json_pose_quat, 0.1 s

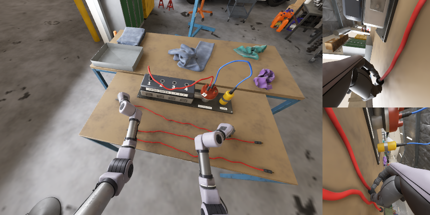R 435 -423 20, -17 -69 -71, 91 -39 16, 2, tips 13 33 124, 21 56 125, 5 43 65, -12 41 57, -27 39 53. L 693 302 18, 23 67 -71, -97 17 -16, 2, tips 15 -35 123, 22 -59 125, 5 -45 62, -12 -43 56, -28 -41 51. Base. Head 0 59. Camera 228 0 697, 51 0 -86, 0 -100 0
{"right": {"position": [0.435, -0.423, 0.020], "rotation": [0.269, 0.786, 0.484, -0.273], "gripper": 0.002, "thumb": [0.013, 0.033, 0.124], "index": [0.021, 0.056, 0.125], "middle": [0.005, 0.043, 0.065], "ring": [-0.012, 0.041, 0.057], "little": [-0.027, 0.039, 0.053]}, "left": {"position": [0.693, 0.302, 0.018], "rotation": [0.335, -0.619, 0.686, 0.184], "gripper": 0.002, "thumb": [0.015, -0.035, 0.123], "index": [0.022, -0.059, 0.125], "middle": [0.005, -0.045, 0.062], "ring": [-0.012, -0.043, 0.056], "little": [-0.028, -0.041, 0.051]}, "base": [0.000, 0.000, 0.000], "head": [-0.001, 1.031]}

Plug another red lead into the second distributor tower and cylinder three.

{"right": {"position": [0.442, -0.425, 0.020], "rotation": [0.269, 0.787, 0.484, -0.273], "gripper": 0.000, "thumb": [0.017, 0.042, 0.122], "index": [0.020, 0.047, 0.122], "middle": [0.005, 0.045, 0.063], "ring": [-0.012, 0.042, 0.056], "little": [-0.027, 0.040, 0.051]}, "left": {"position": [0.694, 0.302, 0.018], "gripper": 0.000, "thumb": [0.019, -0.053, 0.116], "index": [0.020, -0.042, 0.117], "little": [-0.027, -0.040, 0.051]}}
